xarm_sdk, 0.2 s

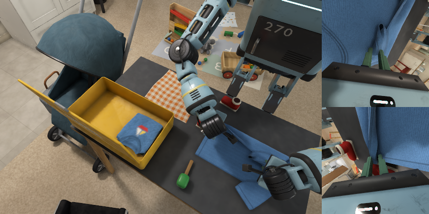R 359 -95 28, -61 -1 -79, 79 1 -61, 18. L 433 147 30, -61 0 -79, -79 -1 61, 18. Base. Camera 872 -66 806, -48 -30 -82, -54 84 0
right.set_servo_cartesian([359.4, -95.3, 28.2, -142.5, 0.2, 90.7])
right.set_gripper_position(136)
left.set_servo_cartesian([433.0, 146.8, 29.8, 142.3, 0.2, -89.3])
left.set_gripper_position(141)
base.move(0.0, 0.0, 0.0)

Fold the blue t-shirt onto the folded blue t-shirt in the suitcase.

right.set_servo_cartesian([362.7, -95.4, 27.4, -144.3, 0.2, 90.7])
left.set_servo_cartesian([436.3, 146.7, 29.1, 144.1, 0.1, -89.3])
